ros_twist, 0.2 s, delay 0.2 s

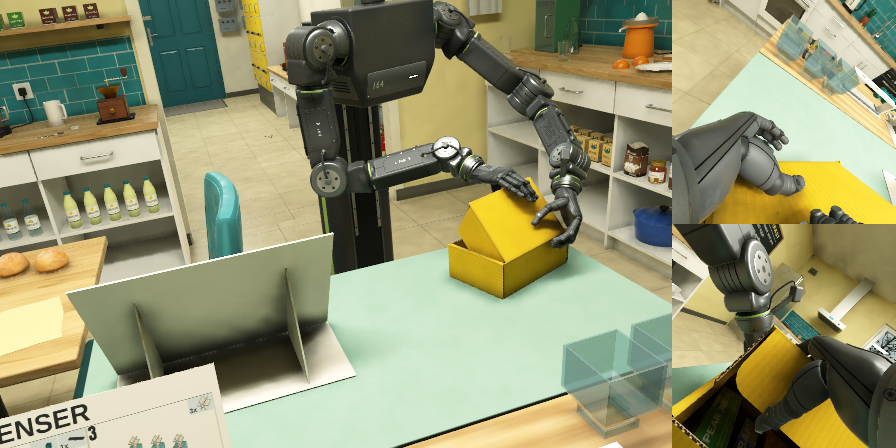R 454 43 144, 53 7 -84, 84 10 54, 81, tips 13 -6 104, 18 89 104, 4 90 105, -11 90 102, -24 88 86. L 547 25 110, -19 -91 -37, -86 -3 50, 45, tips 13 -11 104, 17 -68 105, 4 -68 105, -11 -68 102, -23 -70 92. Base. Camera 1196 -939 636, -77 51 -39, 58 80 -11

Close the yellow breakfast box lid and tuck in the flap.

right_twist: {linear: {x: 0.000, y: 0.000, z: -0.003}, angular: {x: 0.00, y: 0.00, z: 0.00}}
right_gripper: {position: 0.081}
right_thumb: {thumb_x: 0.001, thumb_y: -0.005, thumb_z: -0.006}
right_index: {index_x: 0.000, index_y: 0.000, index_z: 0.000}
right_middle: {middle_x: 0.000, middle_y: 0.000, middle_z: 0.000}
right_ring: {ring_x: 0.000, ring_y: 0.000, ring_z: 0.000}
right_little: {little_x: 0.000, little_y: 0.000, little_z: 0.000}
left_twist: {linear: {x: 0.000, y: 0.000, z: 0.000}, angular: {x: 0.00, y: 0.00, z: 0.00}}
left_gripper: {position: 0.047}
left_thumb: {thumb_x: 0.000, thumb_y: 0.000, thumb_z: 0.000}
left_index: {index_x: 0.000, index_y: 0.000, index_z: 0.000}
left_middle: {middle_x: 0.000, middle_y: 0.000, middle_z: 0.000}
left_ring: {ring_x: 0.000, ring_y: 0.000, ring_z: 0.000}
left_little: {little_x: 0.000, little_y: 0.000, little_z: 0.000}
cmd_vel: {linear: {x: 0.000, y: 0.000}, angular: {z: 0.00}}
